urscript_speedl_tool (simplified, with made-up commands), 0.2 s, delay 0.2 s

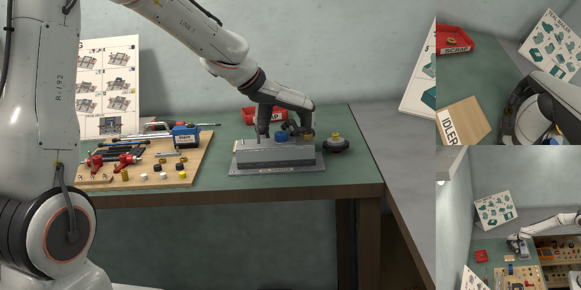R 118 402 1024, 3 100 0, 92 -3 39, 13, tips 25 42 155, 25 92 157, 9 62 105, -14 57 93, -30 55 85. Base. Camera 400, -4 34 94, 99 11 0

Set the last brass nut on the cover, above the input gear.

speedl(in_tool([0.000, 0.000, 0.000, 0.00, 0.00, 0.00]), a=5)
rq_move(245)
set_thumb([0.000, 0.005, 0.000])
set_index([0.002, -0.011, 0.000])
set_middle([0.000, 0.000, 0.000])
set_ring([0.000, 0.000, 0.000])
set_little([0.000, 0.000, 0.000])
set_base([0.000, 0.000, 0.00])
